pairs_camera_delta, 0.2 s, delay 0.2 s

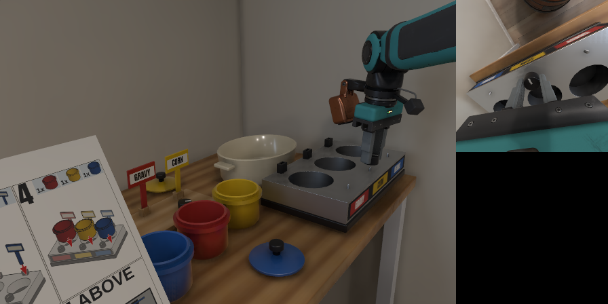R 321 8 802, 0 93 37, -80 22 -55, 30. Camera 380, -4 -95 -31

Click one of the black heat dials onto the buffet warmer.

position x=+1 y=+5 z=+2 rotation rx=+0.1 ry=+0.1 rz=-0.1 grip=-12
